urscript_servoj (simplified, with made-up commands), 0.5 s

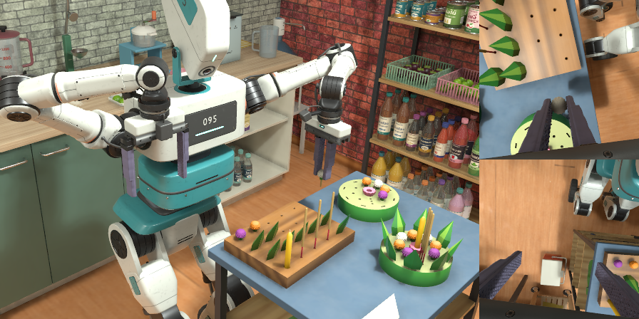R joints -12 124 49 116 -44 100 -131, 303 -277 1107, 0 0 -100, 0 100 0, 128. L joints 129 56 -112 120 -66 90 -33, 369 239 981, 0 -1 -100, -100 3 0, 25. Torso joints 293. Base. Camera 1262 -897 1752, -66 60 -46, 66 75 3
right: servoj([-0.2070, 2.1656, 0.8489, 2.0281, -0.7761, 1.7522, -2.2842])
right: rq_move(0)
left: servoj([2.2585, 0.9861, -1.9519, 2.0870, -1.1472, 1.5650, -0.5707])
left: rq_move(206)
set_torso([0.293])
set_base([0.000, 0.000, 0.0000])

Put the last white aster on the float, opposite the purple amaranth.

right: servoj([-0.2073, 2.1661, 0.8486, 2.0287, -0.7770, 1.7522, -2.2840])
left: servoj([2.2613, 1.2927, -2.0345, 1.9395, -1.3227, 1.6966, -0.9105])
set_base([0.000, 0.000, -0.0002])
